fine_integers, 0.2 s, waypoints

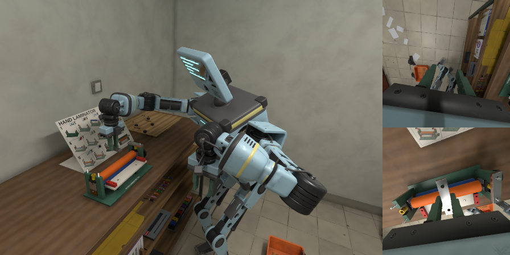R 607 -149 178, 0 0 -100, -80 -60 0, 21. L 380 338 220, 0 0 -100, 51 -86 0, 48. Base. Camera 709 845 719, -43 -81 -41, -89 45 5
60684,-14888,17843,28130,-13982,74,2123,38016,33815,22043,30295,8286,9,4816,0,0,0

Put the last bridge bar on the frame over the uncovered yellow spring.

60583,-15008,17906,28134,-13989,83,22,37967,33776,22063,30282,8340,48,4916,3459,2982,249
